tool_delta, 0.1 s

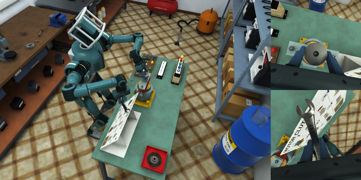R -53 1050 799, -1 100 0, -87 0 -50, 17. L 129 1096 1114, 47 87 -14, -31 1 -95, 57. Base. Camera 2150, 3 76 65, 100 -4 0

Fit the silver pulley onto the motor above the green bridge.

R500500500500500500483 L493500510500500500490
